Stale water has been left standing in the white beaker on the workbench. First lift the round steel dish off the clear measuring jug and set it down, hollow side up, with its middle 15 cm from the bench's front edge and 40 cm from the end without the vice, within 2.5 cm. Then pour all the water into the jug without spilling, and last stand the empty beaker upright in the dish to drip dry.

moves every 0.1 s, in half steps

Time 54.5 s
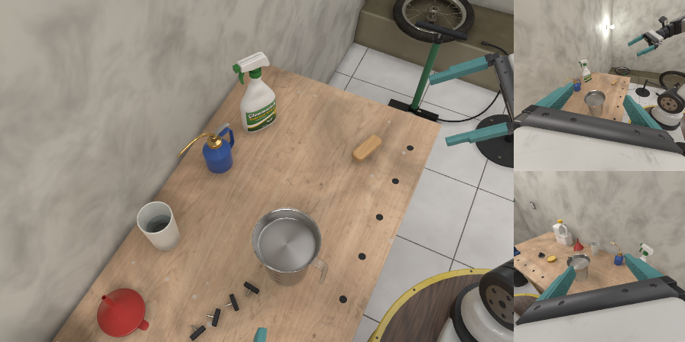C559 R572672383408539499488475596110e642633297 L507659280509538592594527480110e589634214

R502500499 L502498499
R495508494504496498500
R482520487506490495488
R470534477512482492500 L504500498
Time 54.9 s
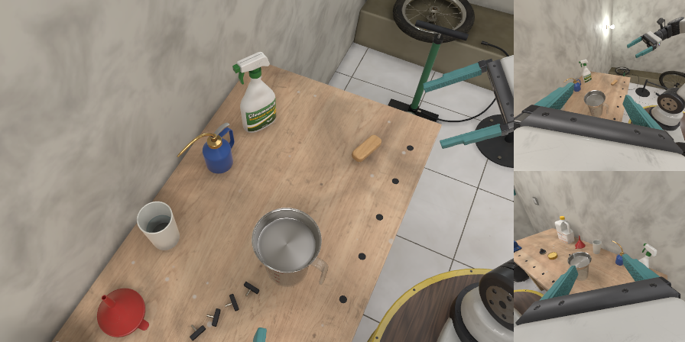C559 R569675381409542496483472595098e642633297 L507659280509539592594527480110e588634214

R463544472517476489485
R459548472518472486500
R458550470518470486488
R458550470520472486500
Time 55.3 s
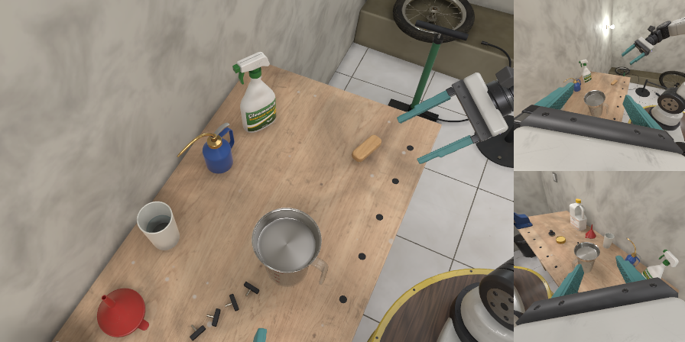C559 R559686375416552483460463584073e641632303 L507659280509539592594527480110e589634214

R459550469520472486488
R459548469520472486500
R459548472520472486487
R459550472518470486500
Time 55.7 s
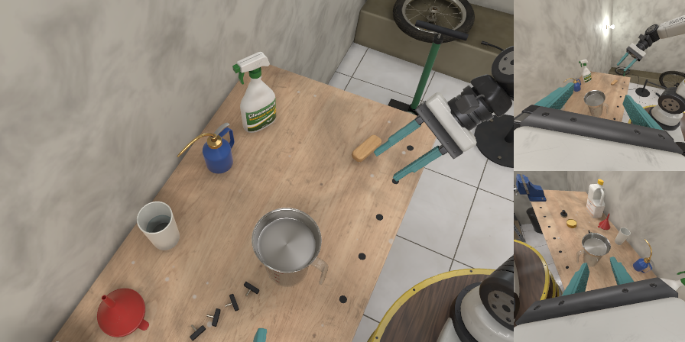C559 R549697368427564475439457567048e639631309 L507659280509539592594527480110e589634214

R461550473518470486488
R461550473520472486500
R460548471520472486500
R459548474520472486500
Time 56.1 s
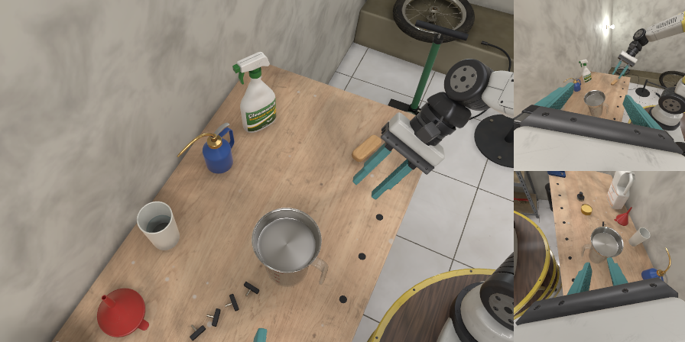C559 R540708362441575470422457545036e634629317 L507659280509539592594527480110e589634214

R459548474520472487500
R459548474519472488500
R461548473518472486500
R461546473520472486500
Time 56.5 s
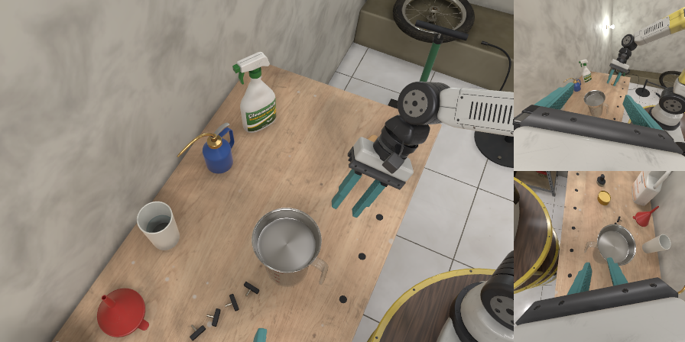C559 R531719357456585470410461521036e626628325 L507659280509539592594527480110e589634214

R461544473520472486500
R465538475515476490500
R472530481512482492500
R482520487509490495500
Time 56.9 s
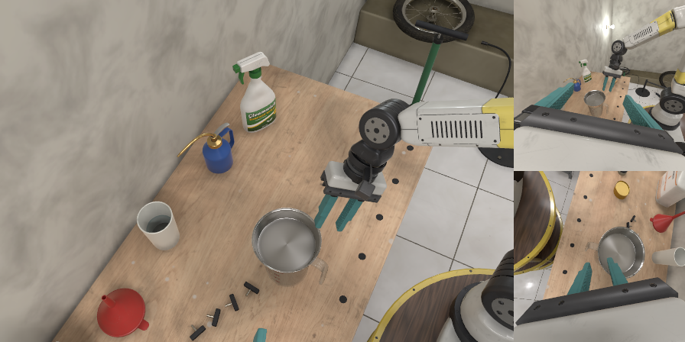C559 R523727352468591473406467502036e617629332 L507659280509539592594527480110e589634214

hold
hold
R504498500498500501500
hold
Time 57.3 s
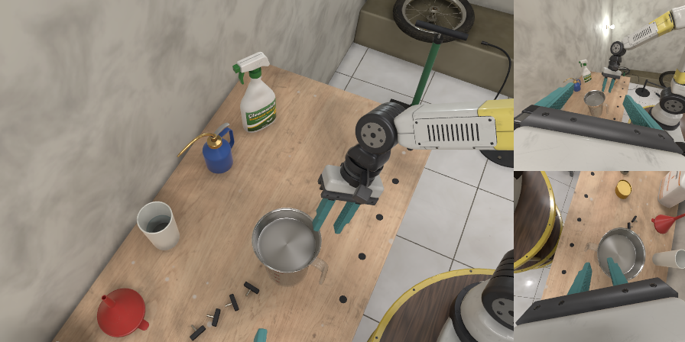C559 R523727351468591473406467501036e616629332 L507659280509538592594527480110e589634214

R500502500
R495514496
R491528491
R487538488
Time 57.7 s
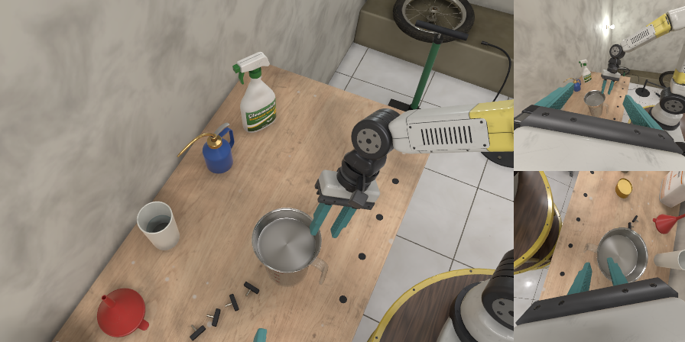C559 R521732350468591473406467501036e614629334 L507659280509539592594527480110e589634214

R487542488500500500490
R490536489
R493528490
R497514495
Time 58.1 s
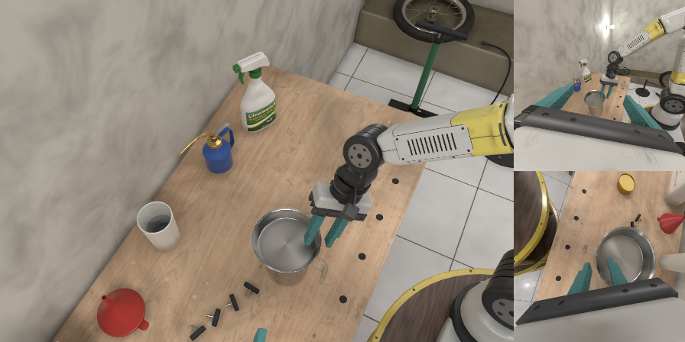C559 R519739348468591473405467501033e609630337 L507659280509539592594527480110e589634214

hold
hold
R502498499500500500474
hold
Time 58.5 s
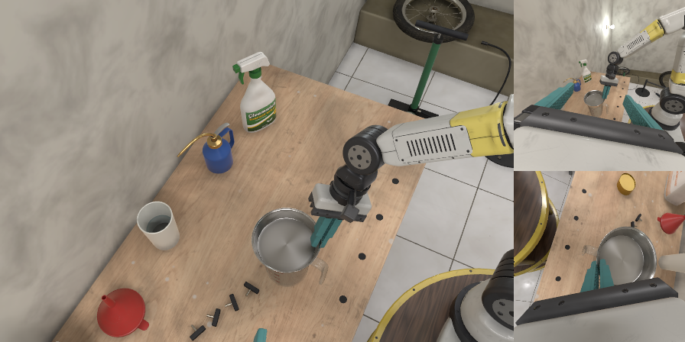C559 R519739348468591473405467501006e609630337 L507659280509539592594527480110e589634214

hold
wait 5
R503496501
R504496500
hold
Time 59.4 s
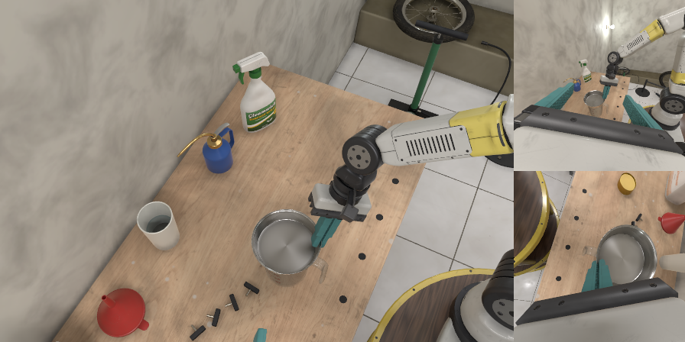C559 R519739348469591473405468501003e609630338 L507659280509539592594527480110e589634214

hold
R502494499
R502480499
R504462503
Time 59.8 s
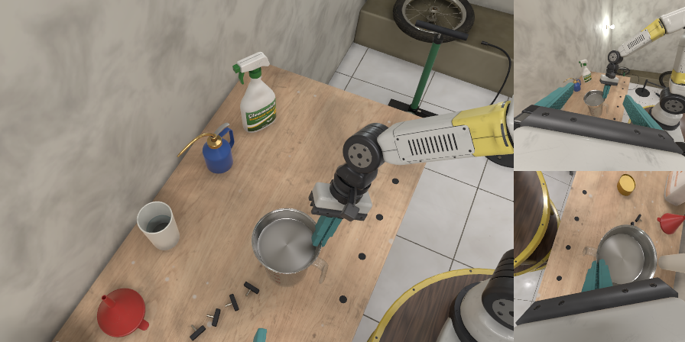C559 R519737348469591473405468501003e610630337 L507659280509539592594527480110e589634214

R516448514501502502500
R532444528501504502500
R553464547499506503500
R569490564499508503500
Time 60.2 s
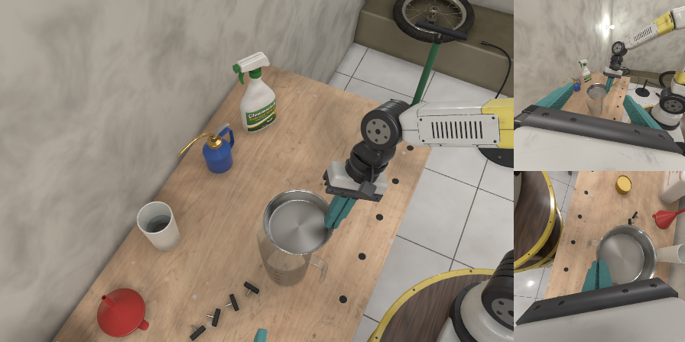C559 R527728356467591475406467504003e617629332 L507659280509538592594527480110e589634214

R577508571500508500500
R578516573500506500500
R573530568500506500500
R569544564501508502500
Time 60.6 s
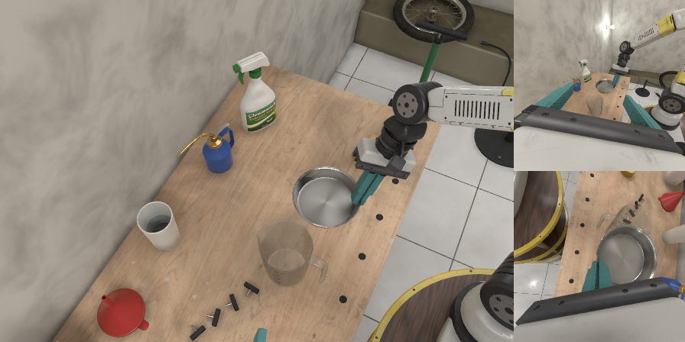C559 R543733371466591476406468509003e620629332 L507659280509538592594527480110e589634214

R559562553503508501500
R549578542502508499500
R533590530500506500500
R523596518501506502500
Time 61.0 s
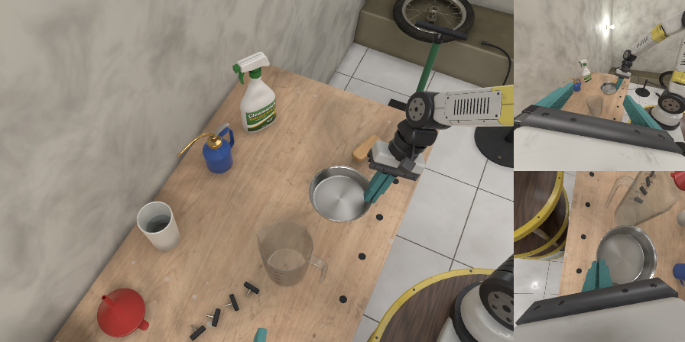C559 R552752380465591478406468514003e615630340 L507659280509539592594527480110e589634214

R512592505501506502500
R506582499501506502500
R503564496
R502544499
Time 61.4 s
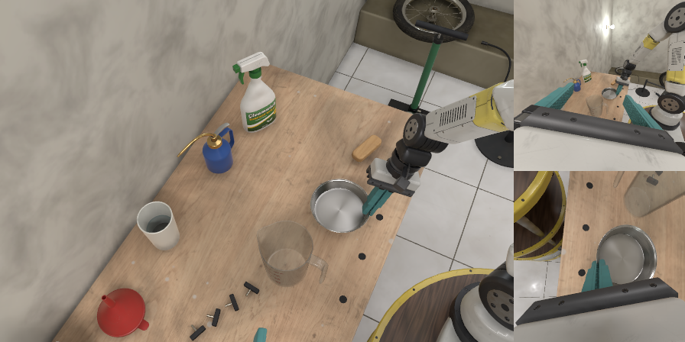C559 R553769380464591479407468517003e607634351 L507659280509539592594527480110e589634214

R502528499
R502518499
hold
hold
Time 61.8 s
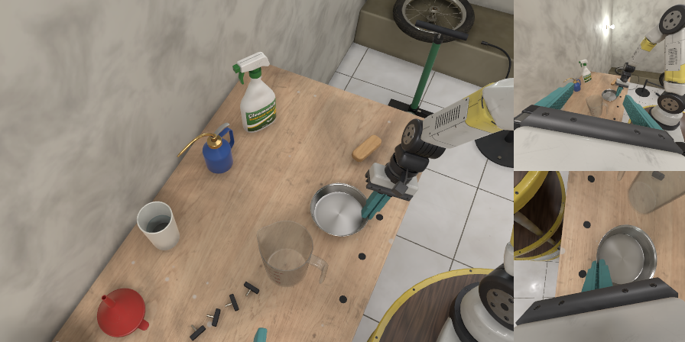C559 R553772380465591479407468517003e605636355 L507659280509539592594527480110e589634214

R500496500
hold
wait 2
R502498499500500500527
hold
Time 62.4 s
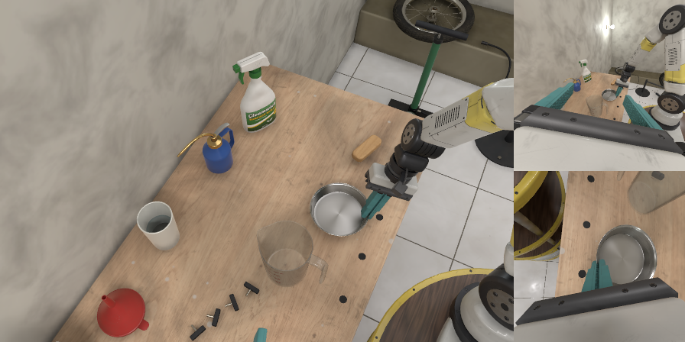C559 R553773380465591479407468517003e605636356 L507659280509539592594527480110e589634214

hold
hold
hold
hold
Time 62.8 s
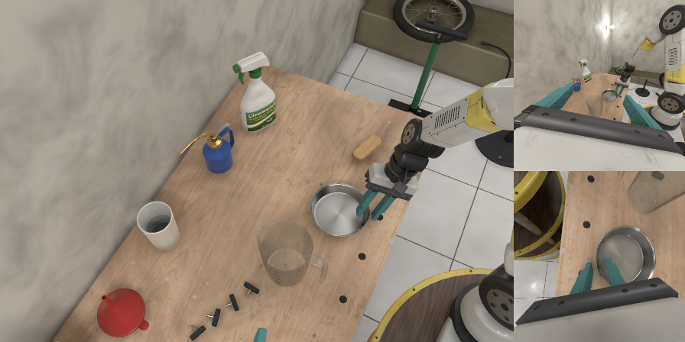C559 R553772380465591479407468517030e605636355 L507659280509539592594527480110e589634214

R505488502
R513468507
R495454512495506503500
R455450517488516506500
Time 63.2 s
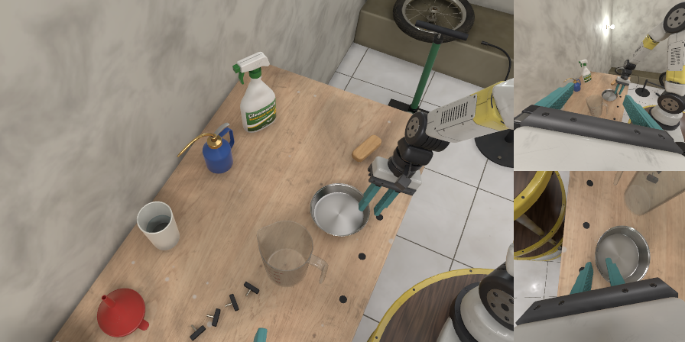C559 R553766382463591479408467519030e607634352 L507659280509539592594527480110e589634214

R421458516482522509540
R403466509480524508500
R397472505480526508540
R395476502480526510540
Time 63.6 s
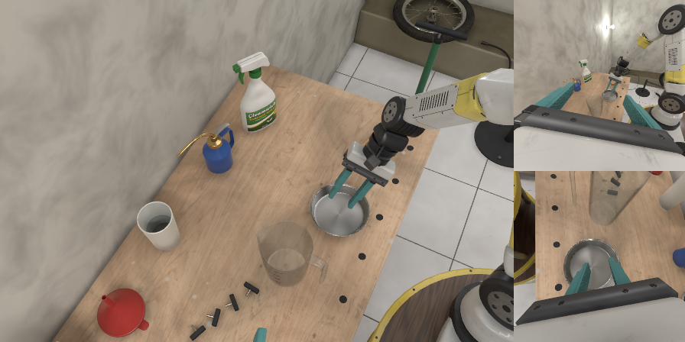C559 R533759384454585474415467540053e602636355 L507659280509539592594527480110e589634214

R394480500480526510540
R394480500479526511539
R395482497479528511500
R395482497480528510500
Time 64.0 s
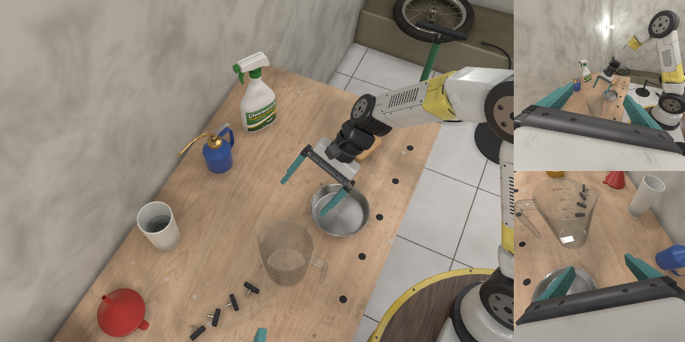C559 R510755384443577471427470561110e593640360 L507659280509539592594527480110e589634214

R395484497480526510500
R394486496481526512500e464524525
R394488496481528512500e464526523
R395488493480528510500e460526518
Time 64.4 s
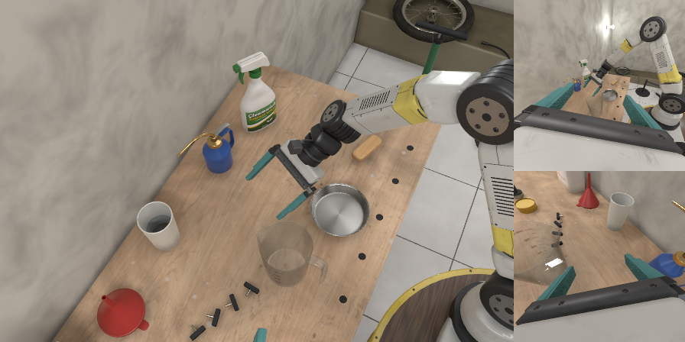C559 R490752384434570472440475576110e585645365 L507659280509539592594527480110e589634214

R396488490480526510500
R396490490480526510500
R396494490480528510500
R396496486480528510500
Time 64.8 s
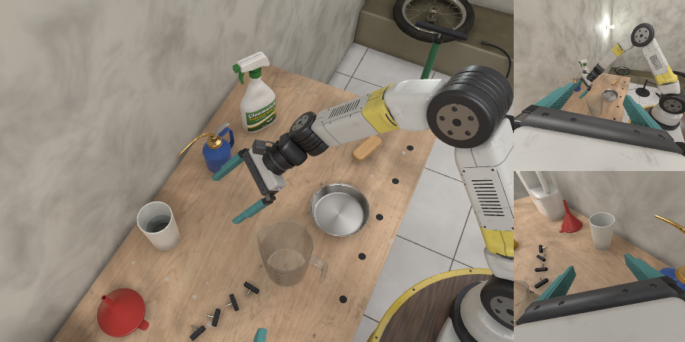C559 R463750381424560476461486591110e575651367 L507659280509539592594527480110e589634214

R401498481480526510500
R404502475482526509500
R419506474484524508500
R443510473488518506500
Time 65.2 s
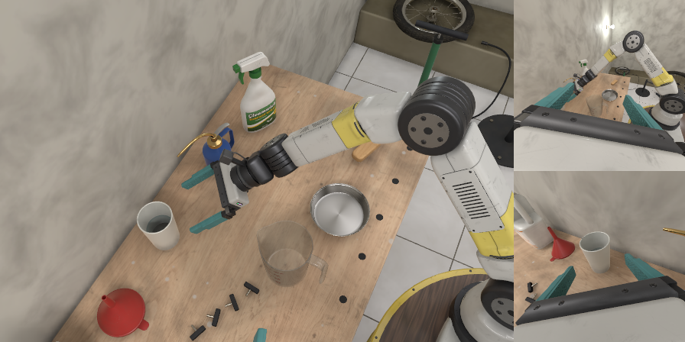C559 R442751376416552483478497598110e565659369 L507659280509539592594527480110e589634214

R469508480493510504500
hold
R502500499
hold
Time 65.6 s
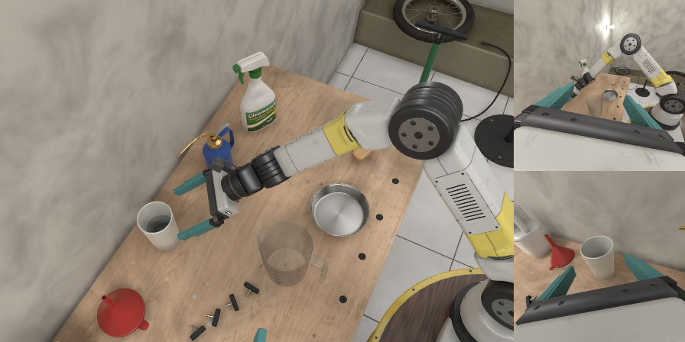C559 R438752374415550485483500599110e562661369 L507659280509539592594527480110e589634214

hold
R482512496
R459528490
R444538486
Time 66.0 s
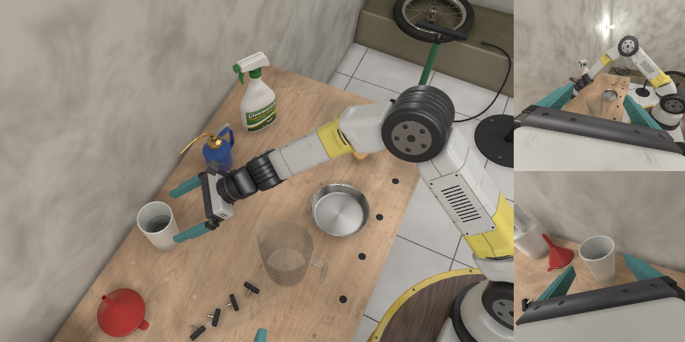C559 R435754373415550485483500598110e558664369 L507659280509539592594527480110e589634214

R440540488501500502488
R447534489
R460524491
R478510496500502500500
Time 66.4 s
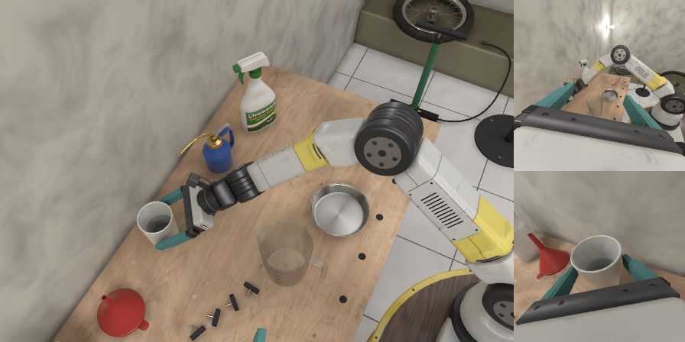C559 R422763370415550485482500598098e549674369 L507659280509539592594527480110e589634214

hold
hold
R504498500500500500476
hold
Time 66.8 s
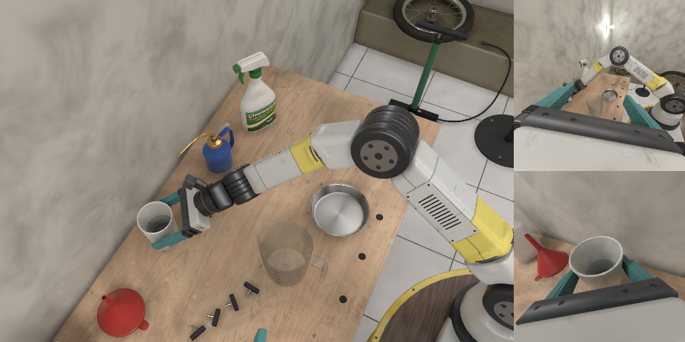C559 R421763370415550485483500599082e548675369 L507659280509538592594527480110e589634214

R502498499
hold
hold
hold
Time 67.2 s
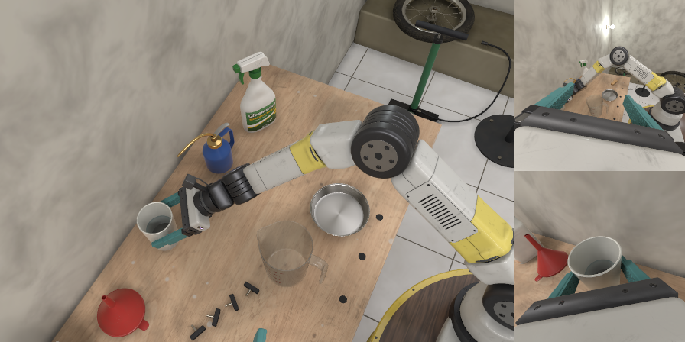C559 R421763370415550485483500599082e548675369 L507659280509538592594527480110e589634214

R508478498501498502500
R517458498501494502500
R538440499500484500500
R557436498500476500500
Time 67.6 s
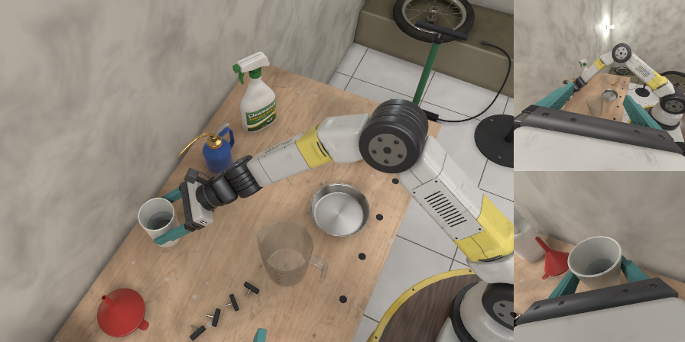C559 R424756370416550481477500597082e553670369 L507659280509538592594527480110e589634214

R576436499505470502500
R585442499512468505500
R589450502516468505500
R588456505519468506500
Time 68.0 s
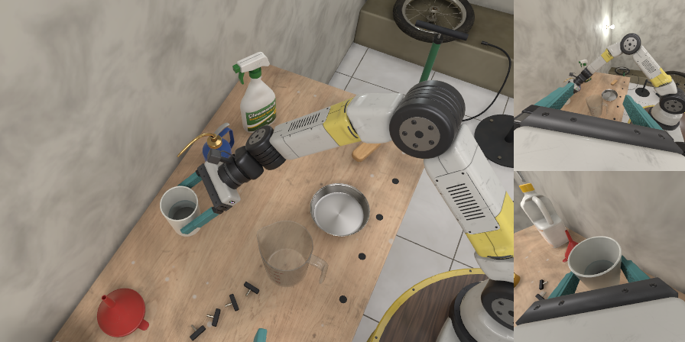C559 R441744370420550466457492590082e564659369 L507659280509538592594527480110e589634214

R587460503522468507500
R586464501522468507500
R585466499522470504500
R585468499524472503500
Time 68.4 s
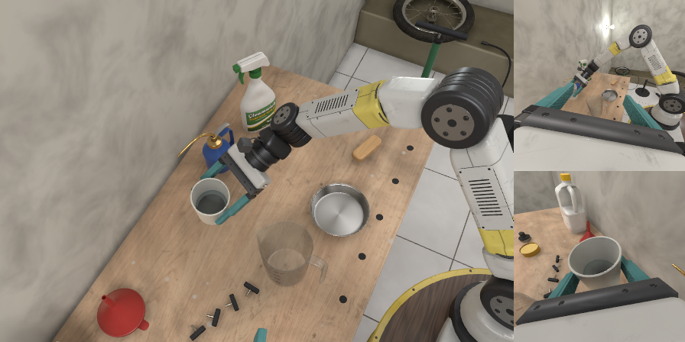C559 R460736371427553457439476575082e576651367 L507659280509539592594527480110e589634214

R584472497524472503500
R583474496526472502500
R582478494528474502500
R580480490527474500500
